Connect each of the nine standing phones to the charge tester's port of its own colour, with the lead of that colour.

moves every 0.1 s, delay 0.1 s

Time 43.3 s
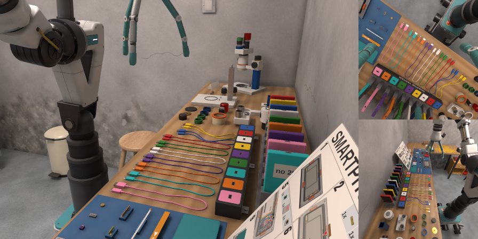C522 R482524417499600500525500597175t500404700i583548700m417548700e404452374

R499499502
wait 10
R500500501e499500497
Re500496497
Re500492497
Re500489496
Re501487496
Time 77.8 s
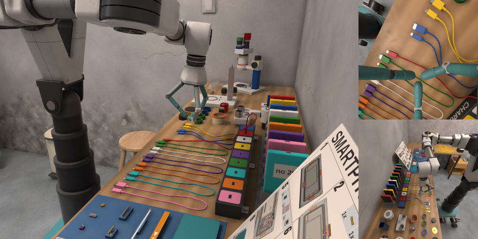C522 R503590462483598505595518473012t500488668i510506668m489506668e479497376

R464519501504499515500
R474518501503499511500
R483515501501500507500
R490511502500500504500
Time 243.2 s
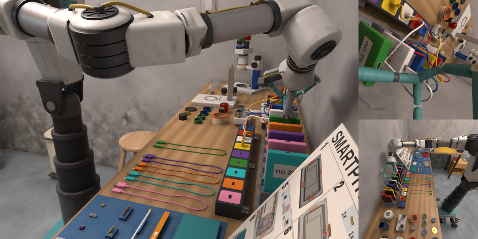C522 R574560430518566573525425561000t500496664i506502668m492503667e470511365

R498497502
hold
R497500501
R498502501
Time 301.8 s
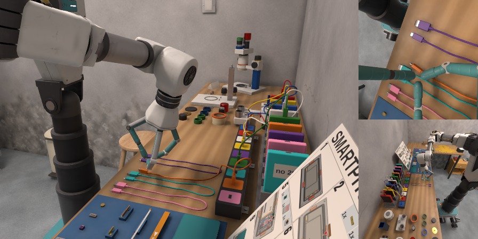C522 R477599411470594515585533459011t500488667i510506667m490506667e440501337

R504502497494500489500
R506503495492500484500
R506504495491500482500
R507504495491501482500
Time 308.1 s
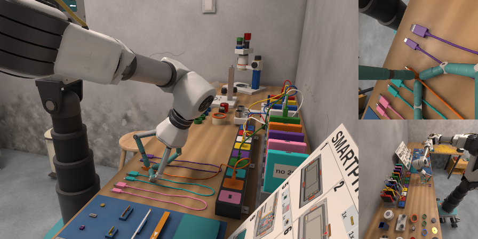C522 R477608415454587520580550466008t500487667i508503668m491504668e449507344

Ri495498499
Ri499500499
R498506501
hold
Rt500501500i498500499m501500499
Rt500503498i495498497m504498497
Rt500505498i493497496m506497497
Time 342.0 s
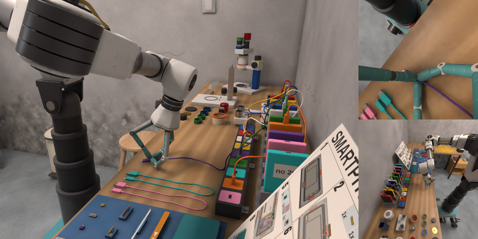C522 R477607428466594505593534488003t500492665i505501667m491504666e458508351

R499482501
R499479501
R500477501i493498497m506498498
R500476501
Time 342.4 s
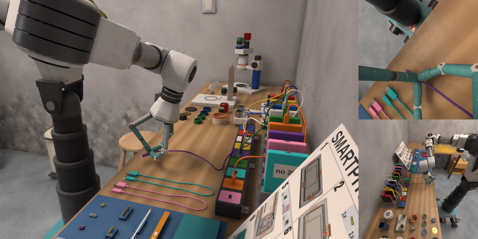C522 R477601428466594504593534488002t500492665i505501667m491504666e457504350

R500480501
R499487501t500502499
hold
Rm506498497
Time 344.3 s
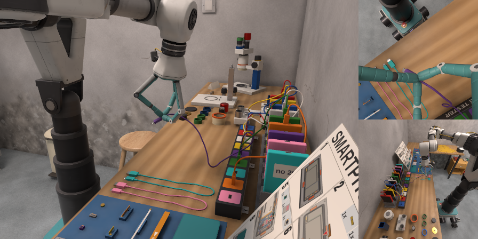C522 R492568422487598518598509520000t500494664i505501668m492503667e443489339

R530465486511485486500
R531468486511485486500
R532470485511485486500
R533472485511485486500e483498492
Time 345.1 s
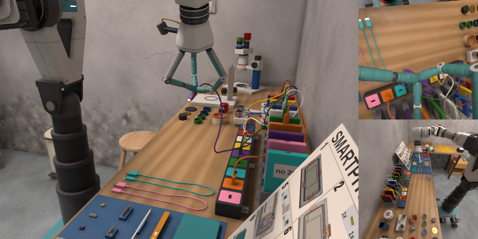C522 R514549414507591541583472548000t500494664i505501668m492503667e433488334

R540487481510485486500
R542491481511485486500
R543495480511485486500
R545500479511485485500e519514509
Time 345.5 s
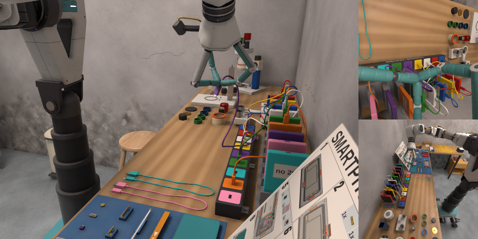C522 R529544408513583554567452557000t500494664i505501668m492503667e436492335

R547504478511485485500e525516513
R550508477511485485500e534518519
R551511476510485486500e541519526
R547516479509487488500e543518530
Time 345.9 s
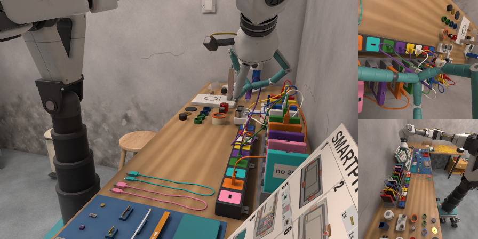C522 R546545400514572567547435560000t500494664i505501668m492503667e446498341

R539520482507490490500
R527521488504494493500
R516520492502497496500
R507515497
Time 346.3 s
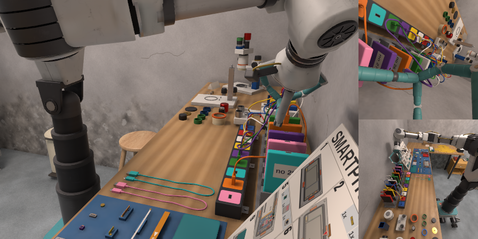C522 R559552394513565575533426559000t500494664i505501668m492503667e458503350

R502510499
hold
hold
R499499502
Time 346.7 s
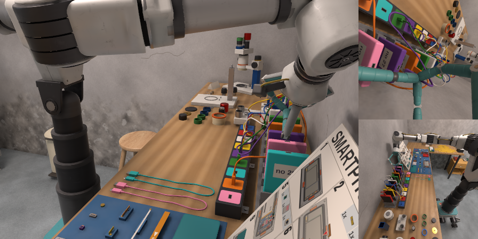C522 R560556393514565575532425559000t500494664i505501668m492503667e459504351

hold
hold
R498503500499499498500
R497507499499498496500
R497507500499498496500
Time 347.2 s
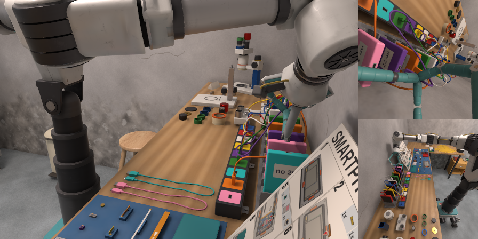C522 R560557393514565575530425559000t500494664i505501668m492503667e458505351

R498504501
R500501503
R501501504
R502501504
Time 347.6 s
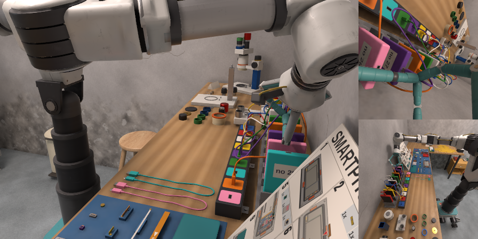C522 R560558393515565575528425560000t500494664i505501668m492503667e458506350

R502502504
R501502504
R501502505
hold
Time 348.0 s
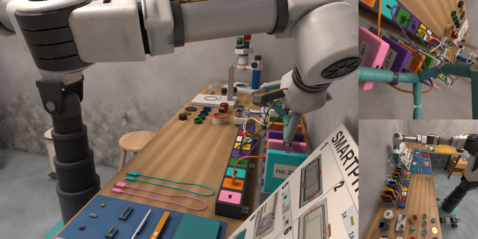C522 R561560394515565575528425560000t500495664i505501668m492503667e459506351

hold
hold
hold
hold
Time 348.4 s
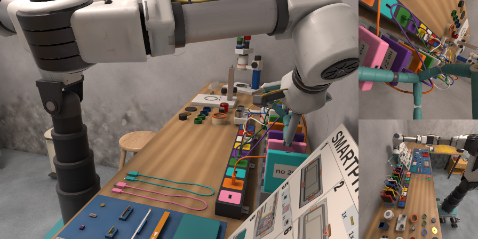C522 R561560395515565575528425560000t500495664i505501668m492503667e459507352

hold
hold
hold
R499500501499500500500t500507496i484493489m514493491
R499502500t500511493i479490485m520490487
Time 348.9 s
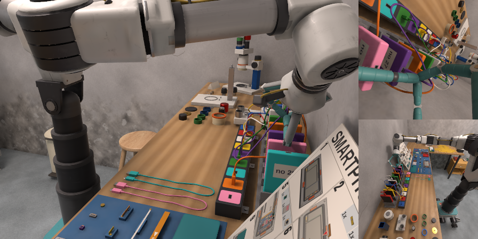C522 R561560395515565574528425560000t500495664i505501668m492503667e459506352

R499502499498500501500t500512493i478489484m520490486
R498503498497500501500
R498503496496500501500m520489486
R497504495496500501500
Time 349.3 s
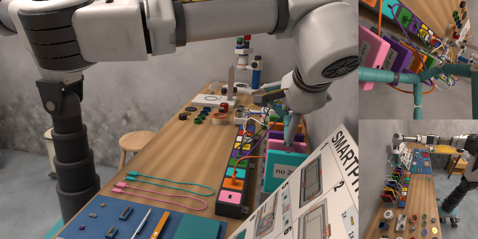C522 R561560394514567573528427562000t500497663i505502668m493504667e459506352

R497505494496500501500i477488484
R498505495496500501500
R498507497
R498510499m521489486
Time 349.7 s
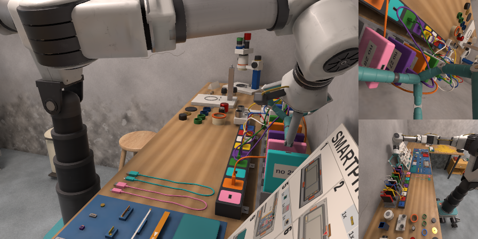C522 R561561392514570570528430565000t500497663i505502668m492503667e459505352

R498512500
R498513500
R498511500
R498511500
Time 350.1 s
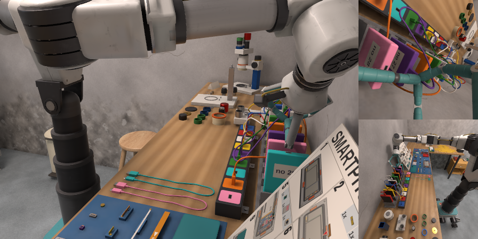C522 R561562392514571569528430566000t500498662i505503668m492504667e460506352

hold
hold
R498504501t500507495i479488486m519489488e501499501
R499499502t500500499i490493493m510494494e501496501
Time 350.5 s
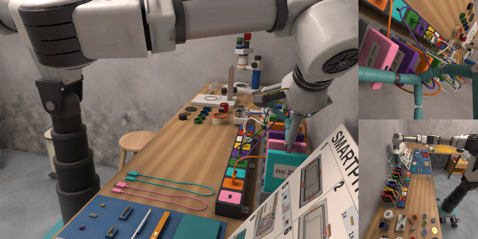C522 R561562392514571569528430566000t500498662i506503668m492504667e460505352

R499498502t500492504i502501498m500500499
Rt500489505i506504500m496503501
Ri506505500m495504501
Ri505504501m495503501
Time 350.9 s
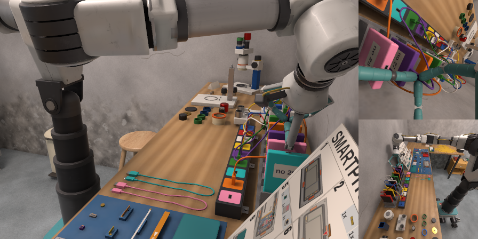C522 R561562392513571569529430566013t500487667i511507667m489506667e460504352

Ri502501500m498501500
hold
Rm501500500
Ri499500500
R498498502
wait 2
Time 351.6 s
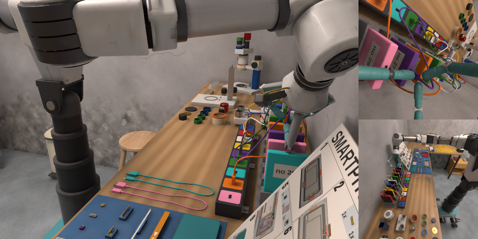C522 R561562392513571569529430566014t500487667i511507667m488507667e459504352

hold
R497488493t500498500i502501500m498501500
R495478485
R488468480498503502500
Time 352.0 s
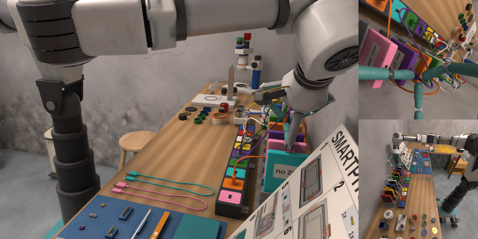C522 R561559390513571569529430566017t500485667i513508667m487508667e459503351

R480467481497506505500
R472473488495511508500
R466483496493514511500t500503500i498498500m502498500e467486474
R462492503492516513500t500503499i497498499m503498499e465486475
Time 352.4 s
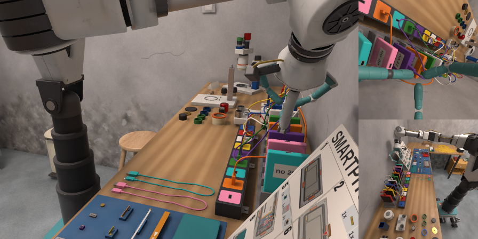C522 R553550384515575564541436565018t500485667i513508667m487508667e450498343

R462495506492516513500t500509495i489494494m511494494e468487479
R462497508492517513500t500501499i499499499m502499499e470488482
R462498508492517513500t500507497i493496497m507496497
R462499508492517514500t500496503i505503504m495502504
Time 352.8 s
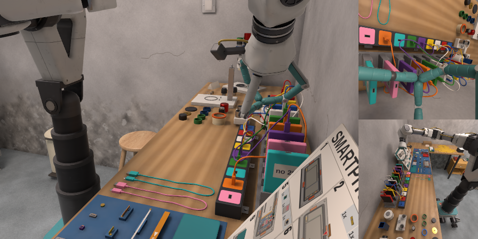C522 R538550385514584552565453559002t500492664i506504664m494504664e438493336

R462500508492517514500
R462502508491516514500t500495503i505503503
R462504509491516513500
R462506508491516513500
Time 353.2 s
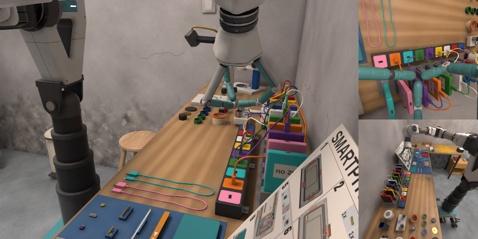C522 R525552387509591540582470549012t500488667i511506667m489506668e431491333

R462508509492517513500e484494494
R461511509492517514500
R460513509492517514500
R460517509492517514500
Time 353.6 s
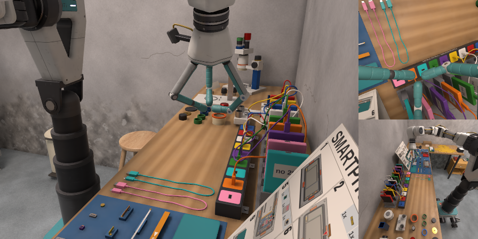C522 R513555388503595532593486535012t500487667i511506667m489506668e426489331

R460520508491517513500
R459524509491517513500
R458527509492517513500
R457531509492517514500e494505498
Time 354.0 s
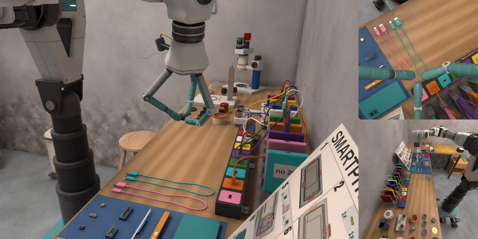C522 R499564390493597522599503516012t500487667i511506667m489506668e423490330

R458534509492516514500
R457537509491516513500
R457540510491516513500
R456542509492517513500
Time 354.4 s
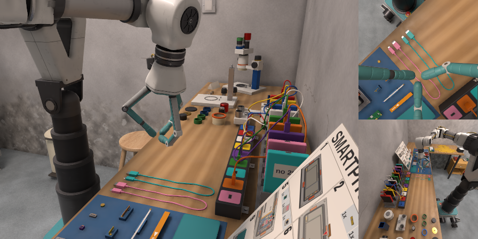C522 R483577392481597515598520495012t500487667i511506667m489506668e423493330

R457543509492516513500
R461541508493514511500
R468538507495510508500e500513501
R476531506497507505500
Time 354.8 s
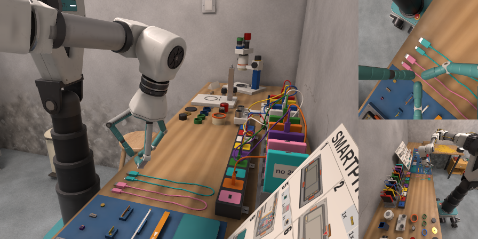C522 R469591395470595511592532477012t500487667i511506667m489506668e423499330

R483524505498505503500
R489515503498503502500
R493509503
R497504502
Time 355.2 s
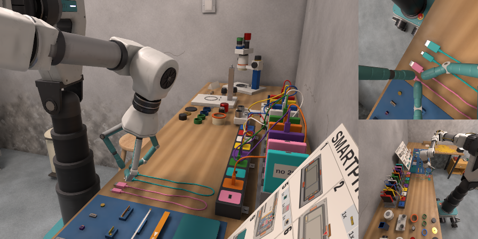C522 R464598396468594510590534472012t500487667i511506667m489506668e423501330

hold
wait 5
R500499500
hold
hold
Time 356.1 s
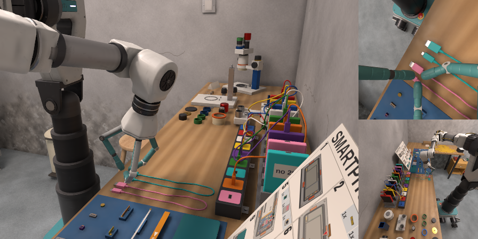C522 R464598395468594510590534472012t500487667i511506667m489506668e423501330

hold
R500509501500501500500
R501519501
R500524501
R500521501
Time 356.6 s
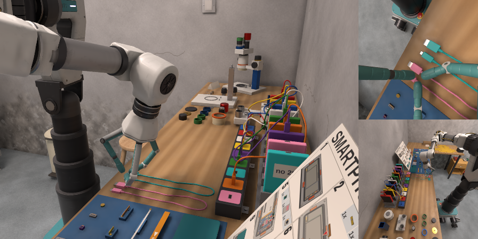C522 R465602395467594511589534471012t500487667i511506667m489506668e424503331

R498515501
R497509502
R497504502500500500500
R496502503
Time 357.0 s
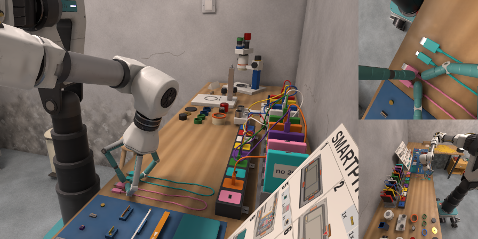C522 R464608395467594510589534471012t500487667i511506667m489506668e424505331

R497503502
R498506502
R499508501
R499509501
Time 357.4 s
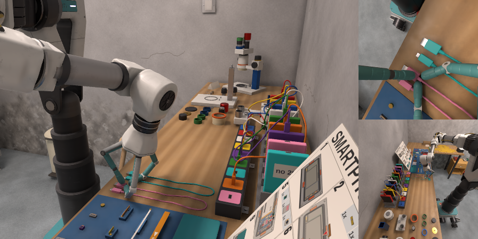C522 R464609396467594511589534471012t500487667i511506667m489506667e424506331

Rm500501500
R499508501t500501502
Ri500501502
Rt500502503m501502502
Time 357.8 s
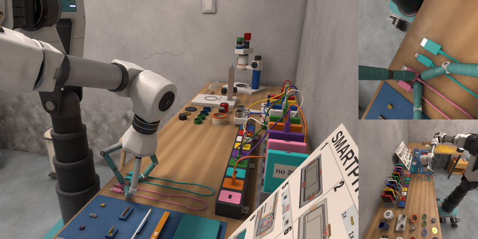C522 R464609396468594511590534471012t500487666i510506667m489505667e424506331

hold
Rt500502504m501503502
Rt500503502i496498501m504499501
hold
Rt500504501i496498500m504498500
Ri500501500m500501500
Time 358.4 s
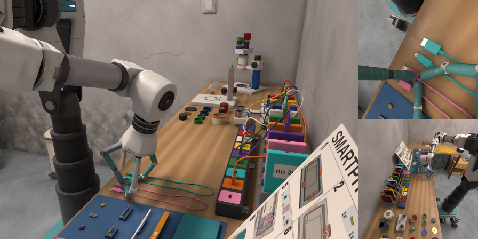C522 R464609396468594511590534471009t500487666i508504667m491505667e424506331

Rt500504501
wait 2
Rt500500502
Rt500501500i498499499m502499499
Rt500503499i495497497m505497497
R499505501
R499500501
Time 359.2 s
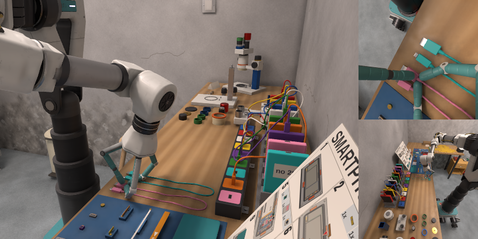C522 R464609396468594511590534471009t500487665i508504666m491504666e424506331

R498497501
R498496501
R499495501
R499492501t500502500i496498499m506498498
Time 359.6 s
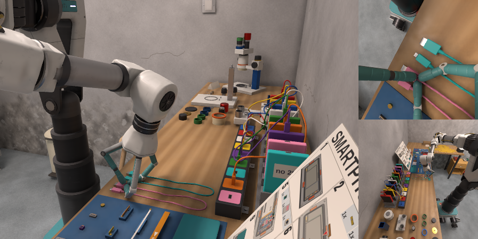C522 R464609396467594511589534471005t500490665i507503666m491504666e424506331

R499489501
R499486502i495498498
R499483502t500502500m505498498e497490498
R499479501i494498498
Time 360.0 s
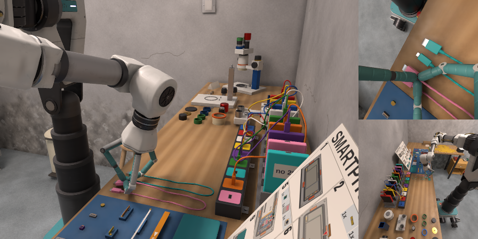C522 R464605396467594511589534471003t500491665i507503666m493503666e423504331

R500477501m506498498
R499476501
R500480501t500502500i494498497
R499487501i493498497m507498497
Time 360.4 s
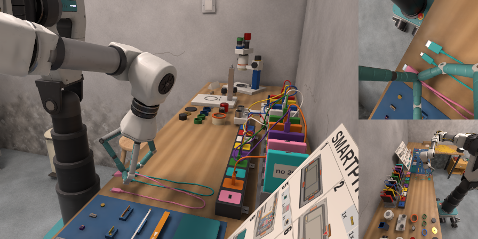C522 R464598396468594511589534471002t500492665i507502667m493502667e422501330

hold
Ri493497496
hold
hold
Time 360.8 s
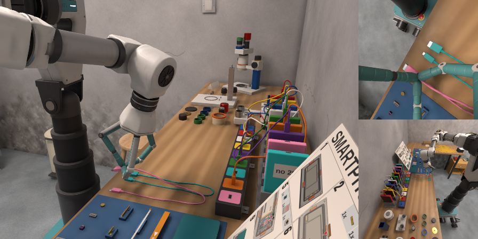C522 R463596396467594511589534471002t500493665i507502668m493502668e422500330

R509492498499500496500t500504498i490496494m510496494
R519483494497500491500t500506496i487494492m512495492
R531475489496500485500m513494492
R538472487495501480500
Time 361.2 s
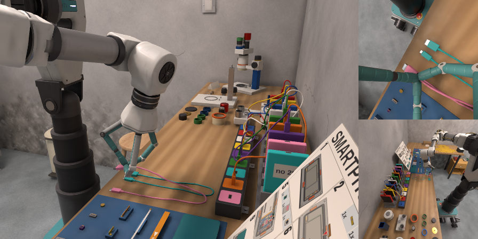C522 R468593394473596509591528471000t500495663i506502667m493502667e420499329

R541474486494501478500t500505498
R541478486494501477500
R540483486494501477500e485498497
R539488486494501477500e485499497
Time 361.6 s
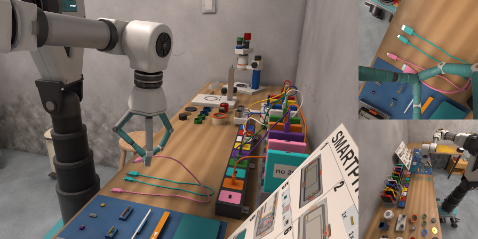C522 R486585388501600502595499469000t500495663i506501668m493502667e416497328

R538491487494501477500
R539493487494500477500
R538495487494500477500
R538496487494501477500
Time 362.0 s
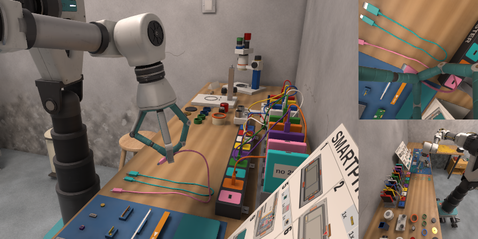C522 R501582382528596495591472469000t500495663i506501668m493502667e413498327

R538497487494501476500
R538499487494501476500
R539502486494501477500
R539504487494500477500
